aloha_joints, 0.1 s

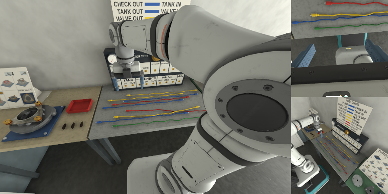R joints -26 -5 102 0 83 26, 397 164 1142, 0 0 -100, 0 -100 0, 110. Torso joints 403. Base. Camera 5 139 1439, 72 -10 -69, -14 -99 0
[-0.452, -0.086, 1.786, -0.002, 1.441, 0.452, 1.00, 0.403, 0.000, 0.000, 0.000]

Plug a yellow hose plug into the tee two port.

[-0.453, -0.087, 1.774, -0.002, 1.454, 0.453, 1.00, 0.378, 0.000, 0.000, 0.000]
